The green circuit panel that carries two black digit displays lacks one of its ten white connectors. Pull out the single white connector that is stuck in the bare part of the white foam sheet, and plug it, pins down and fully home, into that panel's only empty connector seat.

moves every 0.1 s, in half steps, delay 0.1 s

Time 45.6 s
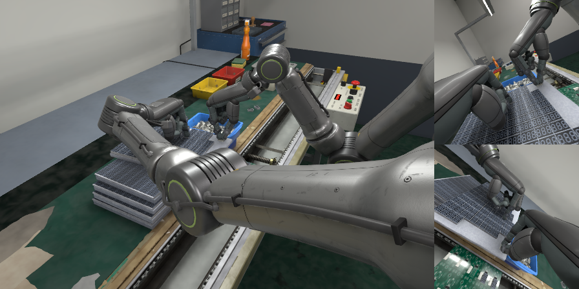C531 R504608444496600502408495540000t517549647i520562649m508552584r488548574l475548567e590615425 L478609445534587536472546416000t525447595i520442649m507448589r488452579l474454572e499573338

Rt502516494i503482493m500500499r500500499
Rt502516494i502481492m500500499r500501499
R500498498t503519493i504480492m500500499r500501499
Ri504479491m500500499l501500499
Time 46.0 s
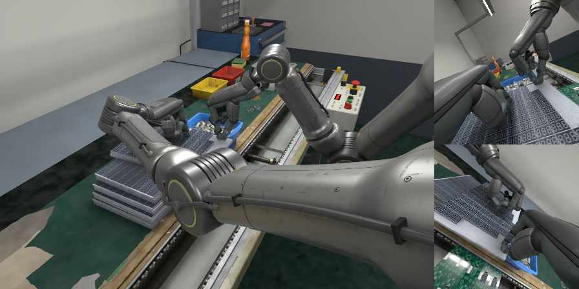C531 R504608444496600502408495540000t517549647i520561649m508552582r488549573l474548566e590615425 L478609445534587536472546416000t525447595i520443648m507448589r488452579l474454572e499573338

R500496498t503521492i504478490m500500499r500500499
R500494498i504477490
Rt503522491i504476489m500500499r500500499
R500494496t503523490i504474488
R500492496t504524490i504473488m500500499l500501499
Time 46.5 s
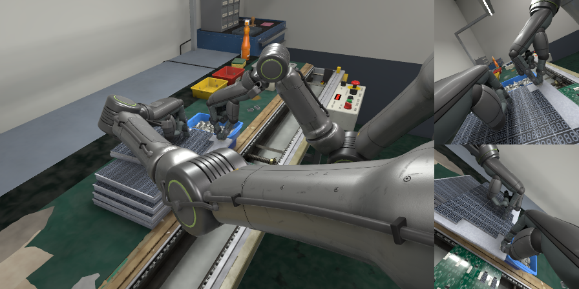C531 R504608444496600502408495540000t517550647i521561650m508552581r488549572l475548565e590615426 L478609445534587536472546416000t525447595i520443648m507448589r488452579l474454572e499573338

Rt504525489i504472487r500501499
Rt504526489i505472487m500500499
R502496500t503518493i503482492
Rt503519493i503481492m500500501l501499500
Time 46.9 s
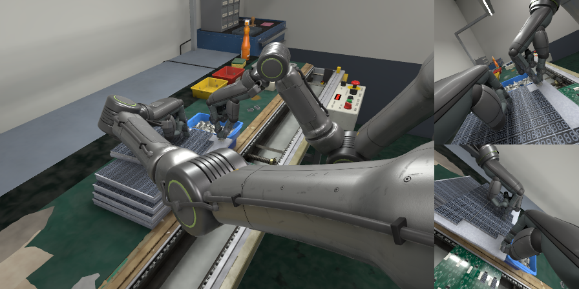C531 R504608443496600502408495540000t517550647i520560649m508552580r488550571l474548565e589614426 L478609445534587536472546416000t525447595i520443648m507448589r488452579l474454572e500573338

R500496498t504528488i502472486m500500501
Rt504531486i499471485m500500499
Rt506531485i503468483r500500499l500501499
R500498498t507528486i505470484m500500497r499501497l500501498
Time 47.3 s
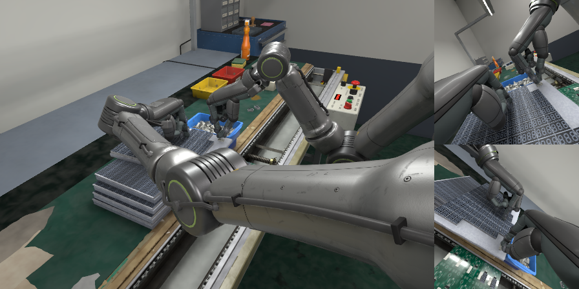C531 R504607444496600502408495540000t514552647i521560649m508552580r488550571l475548565e589614426 L478609445534587536472546416000t525447595i520443648m507448589r488452579l474454572e499573338

Rt506519492i504479491m500500497l500501497
Rt505512495i503486495m500500497r500501497
Rt505506497i503492497m500500497
Rt504503497i502495498m500500501r500499500l500500501
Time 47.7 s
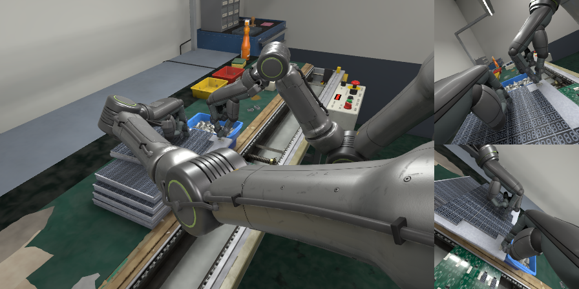C531 R504607444496600502408495540000t514551647i521560649m508552576r488551568l474549562e589614426 L478609445534587536472546416000t525447595i520443648m507448589r488452579l474454572e499573338

R498498498498500498500t503496499i499505500m500500507r500498505l501497503
Rt502493500i498515503r500496507l500499506
R498498500t502493500i499515502m500500507r500499508l500499505
Rt501496501i499511501m500500507l500500503
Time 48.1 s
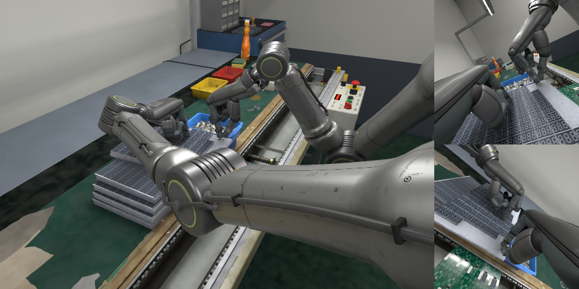C531 R504607444497600501408496540000t516545646i522561649m508552582r488548572l474547565e589614426 L478609445534587536472546416000t525447595i520443648m507448589r488452579l474454572e499573338

R500500498i499503499r500501504l501500502
R500502498t501501501r500500502l501500502
R502504498
R502506498i499499499l500500502
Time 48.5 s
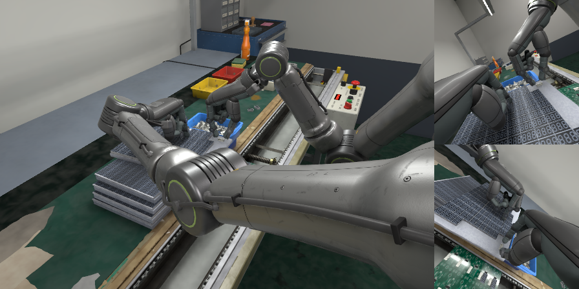C531 R504607444497600501408497540003t517541647i520571650m508552588r488548578l475547569e589614427 L478609445534587536472546416000t525447595i520443648m507448589r488452579l474454572e499573338

Rt500501500
R500504498
R500504498
R500504498i500499500 Li500499500
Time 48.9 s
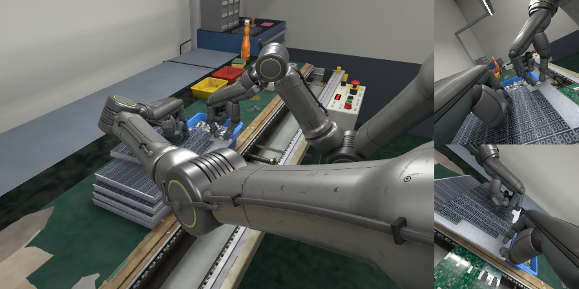C531 R504609444497600501408497540001t517542648i519569649m508552588r488548578l474547571e590614426 L478609445534587536472546416000t525447595i520443648m507448589r488452579l474454572e499573338

Rt501501500 Li500498500
hold
Rt501506499i500494498m500500499 Li499496501
Rm500500497r500500498l501500498 Li499495501
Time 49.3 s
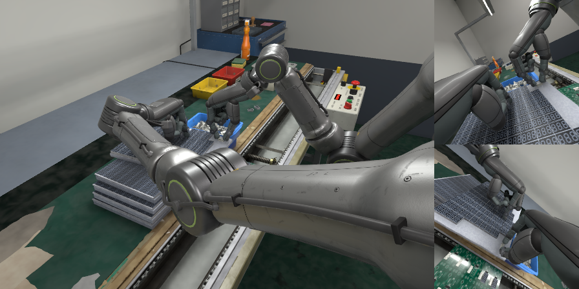C531 R504609444497600501408497540000t518542648i519569649m508552588r488548578l474547571e590614426 L478609445534587536472546416000t525447595i521444648m507448589r488452579l474454572e499573338

Ri501494498m500500496r500500497l501500497 Li499494501
Rt501506498i501495498m500500496r500500497 Li499494501
R500502498t501506498i501496499m500500497r500500497l500500497 Li499493501
Rt501506498i501495499m500500497r500501497l500501498
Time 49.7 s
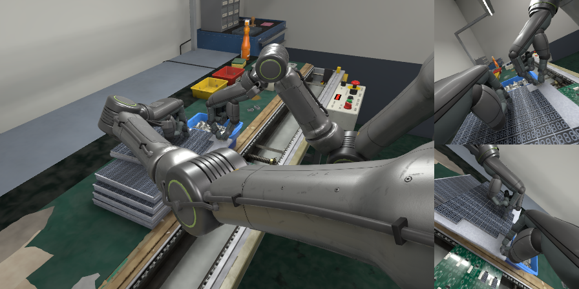C531 R504609444497600501408497540000t518547647i520564647m508552584r488548576l475547568e590614426 L478609445534587536472546415000t525447595i520443648m507448589r488452579l474454572e499573338

Rt501505498i501494498 Li498493502
Rt501506498i501494498m500500499 Li498492502
Rt501507498i501493497 Li499493501
Rt501508498i501492497 Li499495501
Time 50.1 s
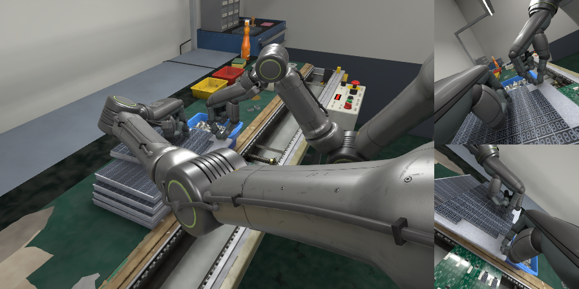C531 R504609444497600501408496540000t518548646i520563648m508552582r488549573l475548566e590614426 L478609445534587536472546415000t525447595i520441649m507448589r488452579l474454572e499573338

Rt501509497i501491496 Li499494501
Rt502510496i502490496
Rt502511496i502489496 Li499493501
Rt501512496i502487495
Rt501513495 Li498492502
Rt502514495i503486494
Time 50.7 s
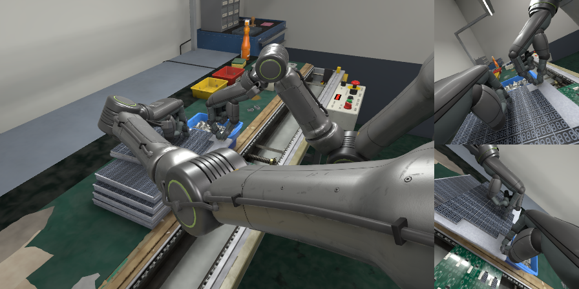C531 R504609444497600501408496540000t518548646i520563648m508552582r488549573l475548566e590614426 L478609445534587536472546415000t525447595i520442649m507448589r488452579l474454572e499573338

R500500498t502515494i503485493m500500499r500501499l500500499
R500498498t502516494i503484493 Li499494501
Rt502517493i503483492
R500496496t502518492i503482491r499500499
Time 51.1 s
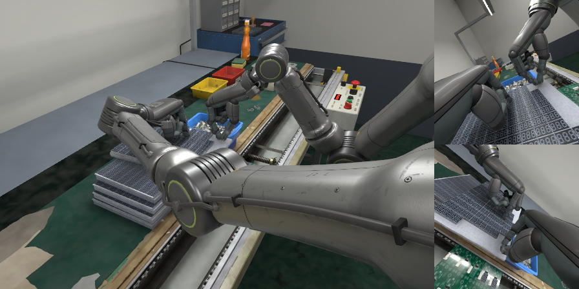C531 R504609444497600501408497540000t518548646i520563648m508552581r489549572l474548565e590614426 L478609445534587536472546415000t525447595i520441649m507448589r488452579l474454572e499573338

Rt502519492i502481491m500500499 Li499493501
R500494496t502520491i501480490
Rt502521491i500479490r500500499l501500499 Li498492502
Rt502522490i499479489
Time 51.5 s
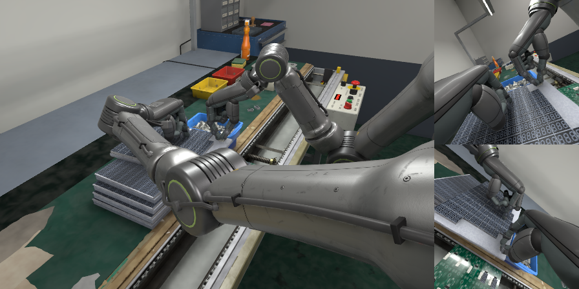C531 R504609444497600501408497540000t517548646i522563648m508552580r488549572l474548565e589614426 L478609445534587536472546415000t525447595i520441649m507448589r488452579l474454572e499573338

Rt505523490i504477489m500500499
Rt505524489i504476488r500501499 Li499495501
Rt504525488i504475487
Li499496500
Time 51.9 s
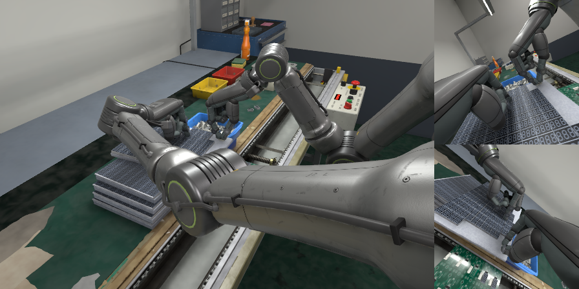C531 R504609444497600501408497539000t516548646i520563648m508552579r488549571l475548564e589614426 L478609445534587536472546415000t525447595i520439649m507448589r488452579l474454572e500573338

Rt505527487i505473485m500500499r500500499l500500499
hold
Rt505529486i505472484l500501499
R502496498
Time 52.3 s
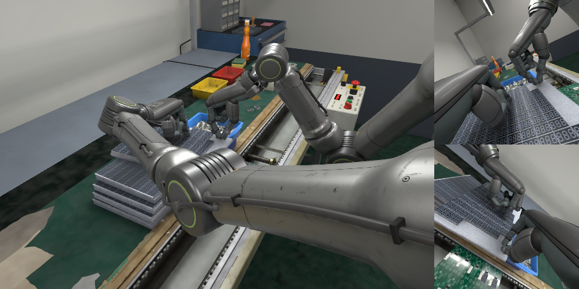C531 R504609444497600501408497539000t516548646i520563648m508552579r488550570l474548563e589614426 L478609445534587536472546415000t525447595i520440649m507448589r488452579l474454572e500573338

Rt506530485i506470483m500500499r500501499
R502496500t506531484i506469482
Rt506532483
R502496500t506533483i506468481m500501499
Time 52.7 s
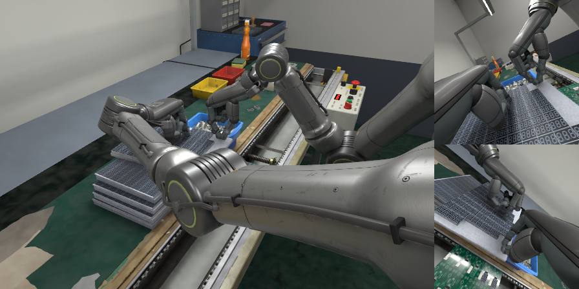C531 R504609444497600501408497539000t516548646i520563648m508552578r488550569l474549563e590614426 L478609445534587536472546415000t525447595i520440649m507448589r488452579l474454572e500573338

R504496500t506534482i506467480r500500499l500500499
Rt507535481i507466479 Li499496501
hold
Rt507536480i507465478m500500499 Li499497500
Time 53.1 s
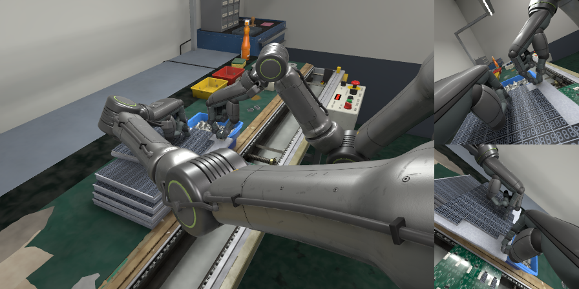C531 R504609444497600501408496539000t517548646i520562648m508553577r488550568l474549562e590614427 L478609445534587536472546416000t525447595i520439649m507448589r488452579l474454572e500573338

Rt507537479i507464477r499501499 Li500498500
Rt508538478i508463476
hold
Rt507539477i508462475m500500499r500500499l501501499 Li499499500
Rt508540476i509461474
R500496500498500496500
R498496500497500490500 Li499497500
R496496502495500486500
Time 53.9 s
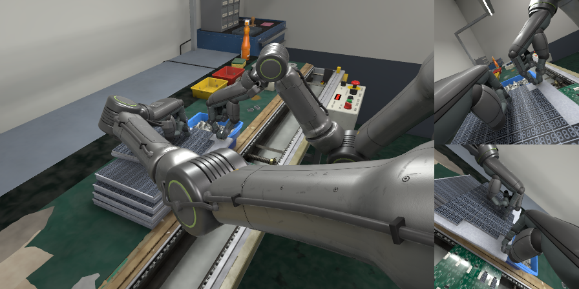C531 R504609444497600501408497539000t516549646i520562648m508554575r488551567l474550561e590614427 L478609445534587536472546416000t525447595i520440649m507448589r488452579l474454572e500573338

R496494500493502484500
R496494500495502486500
hold
R502494496504500504500
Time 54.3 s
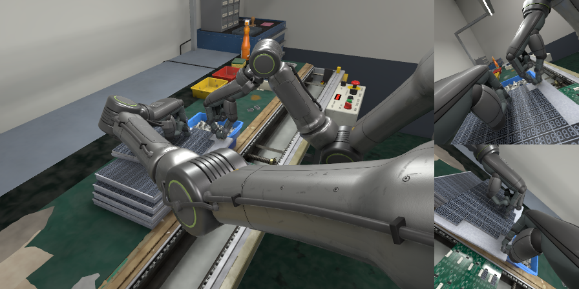C531 R503609444504600498408505539000t516548646i520562648m508553575r488551567l474550561e586612429 L478609445534587536472546416000t525447595i520440649m507448589r488452579l474454572e500573338

R508494495509500519500
R512494493512500529500
R512494493514500533500
R510496493512500525500t507537479i508464477m500500499r500501499l500500499
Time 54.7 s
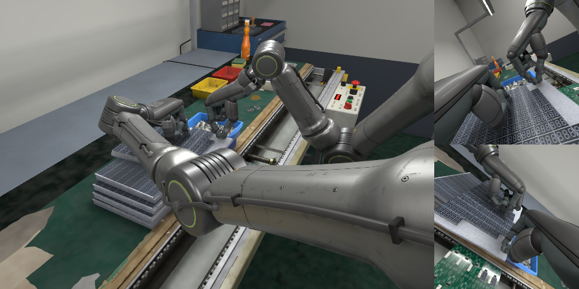C531 R504608444498600501408498540000t517549646i520563648m508554575r488551567l474550561e589613427 L478609445534587536472546416000t525447595i520440649m507448589r488452579l474454572e500573338

Rt507540476i509460473
R500496498502500502500t507539478i508462475
R498496500497500492500
R496496500493500486500t507540476i509460473
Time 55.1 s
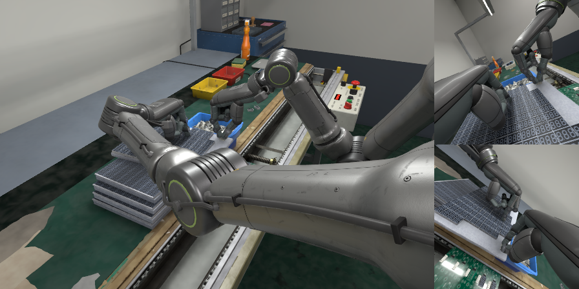C531 R504608444488599505409487539000t517549646i520562648m508554575r488552566l474550560e594616424 L478609445534587536472546416000t525447595i520440649m507448589r488452579l474454572e500573338

R496496500493500484500
R496496500495500488500
hold
R500496498
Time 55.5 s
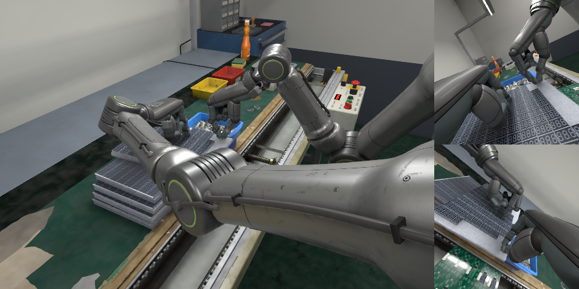C531 R504608444495600502408495539000t517549646i520562648m508554575r488552566l474550560e591614426 L478609445534587536472546416000t525447595i520440649m507448589r488452579l474454572e500573338

hold
hold
R498496498498500494500
R498496500495500490500
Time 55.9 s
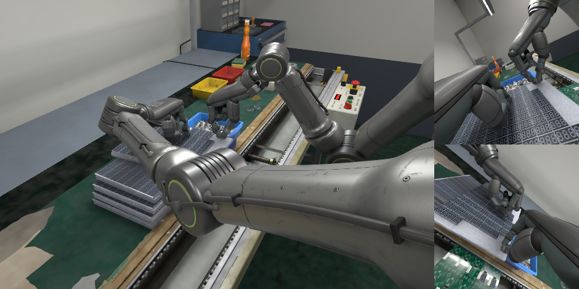C531 R504608444497600501408497539000t517549646i520562648m508554575r488552566l474550560e590614427 L478609445534587536472546416000t525447595i520440649m507448589r488452579l474454572e500573338

R496496500493500486500
R496496500493500486500
hold
R500496498500502496500
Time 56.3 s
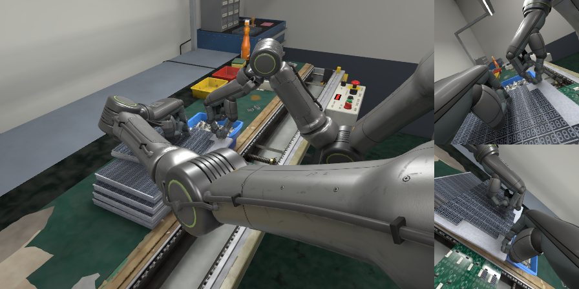C531 R504608444503600498408504539000t517549646i520563648m508554575r488552566l474550560e587612429 L478609445534587536472546416000t525447595i520440649m507448589r488452579l474454572e500573338

R504496496503500508500
R506494494509500519500 Li499496501
R510494493512500527500
R510496493512500529500
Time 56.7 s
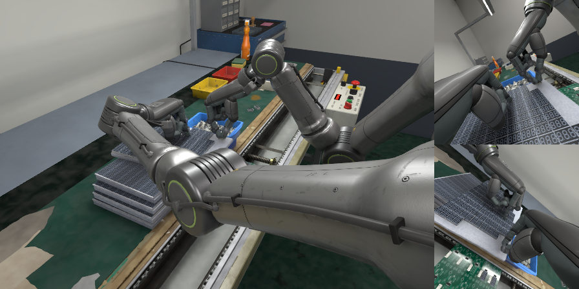C531 R504608444497600501408497539000t517549646i520563648m508554575r488552566l474550560e589613427 L478609445534587536472546416000t525447595i520440649m507448589r488452579l474454572e500573338

R508498493509500521500 Li499497500
R504498496505500510500t506538478i508463476 Li499498500
R498498498500500498500t506534482i507466480
R496498500497500488500t504527487i505473485m500501498r500501498l500501499
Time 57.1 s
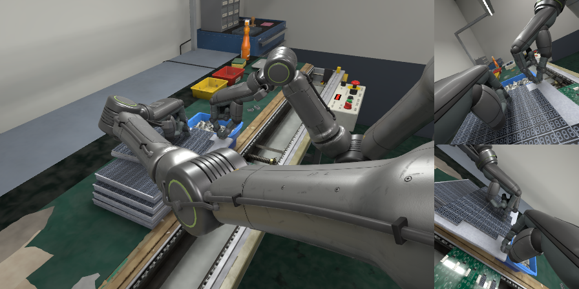C531 R504608444489599505409488539000t517549646i520562648m508554575r488552566l474550560e594616425 L478609445534587536472546416000t525447595i520440649m507448589r488452579l474454572e500573338

R496498500495500486500t503520491i504479490
R496496500495500488500t503516493i503483492r500500499
R498496500m500500501l501499501
hold
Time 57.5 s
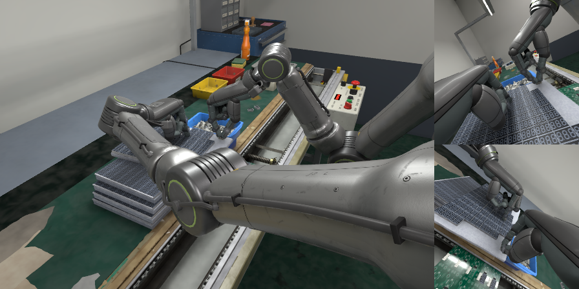C531 R504608444495600502408495539000t518548646i521563648m508555573r488552565l473551559e591614426 L478609445534587536472546416000t525447595i520441649m507448589r488452579l474454572e500573338

Li499496501
hold
Rm500499500r500500501
Rt502518493i501482491 Li499498500
Rt502519492i501480490
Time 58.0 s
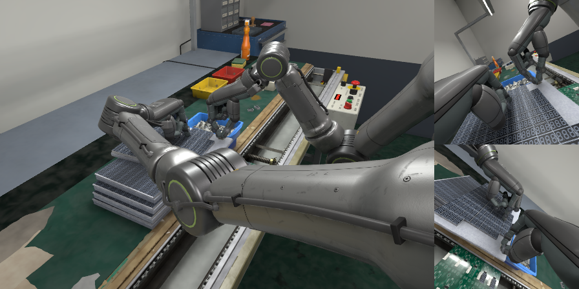C531 R504607444496600502408496539000t518548646i522563648m508554574r488552566l474550560e590614427 L478609445534587536472546416000t525447595i520440649m507448589r488452579l474454572e500573338

R500496498 L502498496
R500492498t503520492 L502494496
R502486496 L502486496
R506478492502502504500t503521491i498481490 L502480494
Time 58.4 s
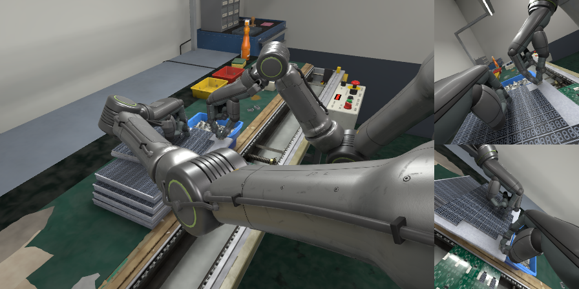C531 R504607444496600502408496539000t518548646i526561648m508554574r488552566l474550560e590614427 L478609445534587536472546415000t525447595i520441649m507448589r488452579l474454572e500573338

R519472483503504510500t503522491i498480490 L503476492506502500500i499496501
R534470470507504514500t504523490i500478489 L505476488514504499500i500498501
R553480453509504517500 L507474480524508500500i500499500
R566492442509506517500t505526488i505475487 L512472473532510498500i500501500
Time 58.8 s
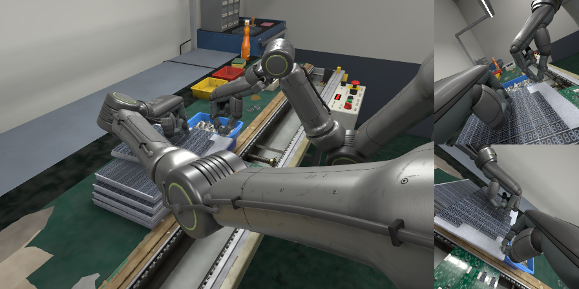C531 R506604443492600503409492541000t516548646i520562648m508553574r488552566l474550560e591614426 L478606445534586538472548417000t525447595i520442649m507448589r488452579l474454572e500574338

R574512435507506514500t506530485i506471484 L518472463540514499500
R574528435505506510500t507534482i507467480 L525474455544516499500i500502500
R570546438502506504500t508538478i508464476 L531478450548516499500i500501500
R564560444500506498500t509541476i509461474 L533484448550516499500
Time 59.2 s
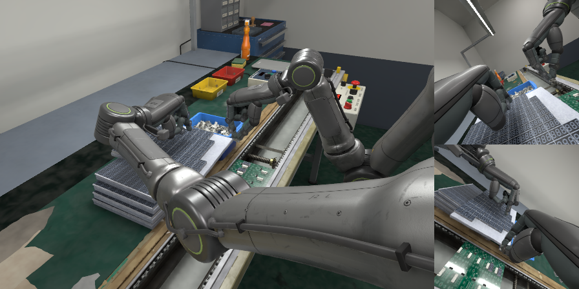C531 R516604434484598508411482542000t516548646i520562648m508553574r488552566l474550560e599622411 L481602441537578551467562429000t525447595i520442648m507448589r488452579l474454572e502582333

R553574453497508492500t507535481i507466479 L535488448550516497500
R543582461493508486500t506529486i506472484m500501498r499501498l500501499 L537492448550518497500
R530586472491506483500t505522490i504479489 L537494450548518497500
R519586481491506481500t504517493i503484492m500501499 L537498452548516497500
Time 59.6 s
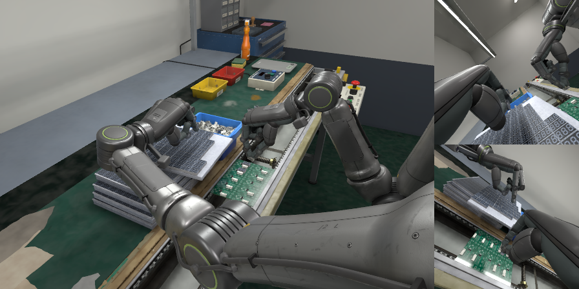C531 R525615426486599507413485546000t516549646i520562648m508554573r488552566l474550560e609627390 L486599434542562566462578451000t525447595i520443648m507448589r488452579l474454572e506591327

R511576489493504486500m500500501r500500501 L533500458542514499500
R506564494495504488500 L528500464536512498500
R504546496t504519492i503481491m500499502l501499501 L522500471528510498500
R502530498498502496500t504517493i503483492 L517500479520508499500
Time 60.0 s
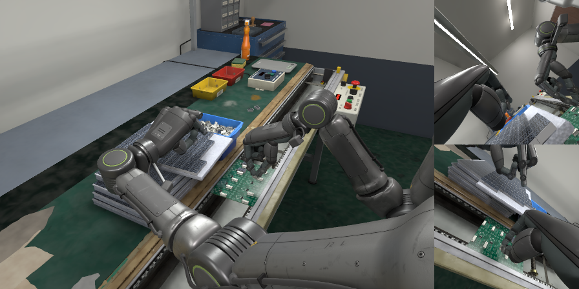C531 R528628424495600503413494549000t516548646i520562648m508554573r488552566l473551559e612627381 L491598428548545576459588474000t525447595i520443648m507448589r488452579l474454572e509595323

Rr500499500 L511500487512506499500
hold
Rt504518493i502482492
Rt504517493i503484492
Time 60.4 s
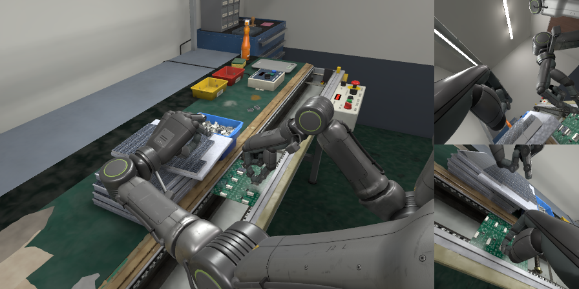C531 R528632424497600502413497550000t516548646i520562647m508554574r488551566l474550560e614627380 L494598426551537578459590484000t525447595i520443648m507448589r488452579l474454572e509596323

hold
hold
R498500498498494498500
R498502498498486496500
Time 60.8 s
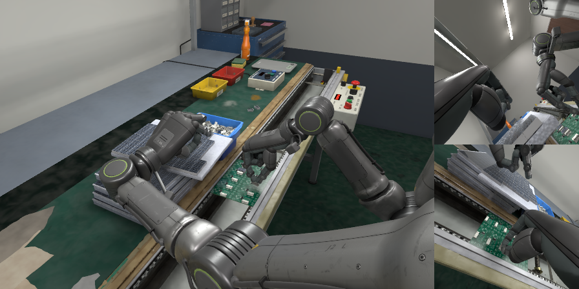C531 R528632424497600502413497550000t516548646i520562647m508554575r488551566l474550560e614627380 L494598426551537578459590484000t525447595i520443648m507448589r488452579l474454572e509596323

R496502500496480494500
R498504502497478492500
R498502502497482492500
R498502500496486494500
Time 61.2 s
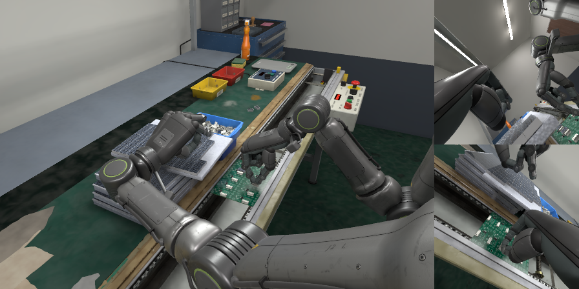C531 R528633424500600500409500542000t516548646i520562647m508554575r488551566l474550560e614628385 L494598426551537577459590484000t525447595i520443648m507448589r488452579l474454572e509596323

R500500498
hold
hold
hold
